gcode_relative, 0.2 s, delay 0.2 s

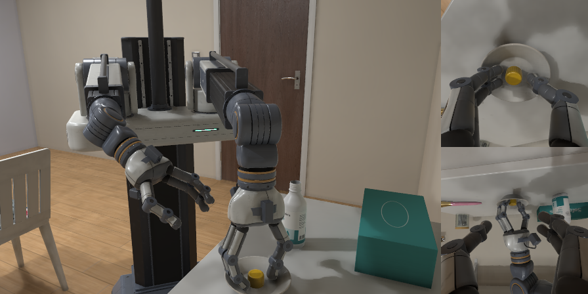R 649 -36 103, 64 56 -53, -66 75 0, 73, tips 0 -46 146, 12 45 147, -12 45 147. L 757 51 26, 12 -3 -99, -7 100 -3, 37, tips 0 27 146, 12 -26 146, -12 -26 146. Camera 1213 -144 377, -92 27 -27, 29 96 -1

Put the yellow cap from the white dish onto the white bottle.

T1 G91 G1 X0.0 Y0.0 Z0.0 A0.0 B0.0 C0.0 S73.7
T2 G91 G1 X-0.3 Y-0.4 Z-0.7 A0.0 B0.0 C0.0 S21.2
T2 M100 (thumb) 0.0 -3.4 -0.6
T2 M100 (index) 0.0 3.7 -0.6
T2 M100 (middle) 0.0 3.7 -0.6
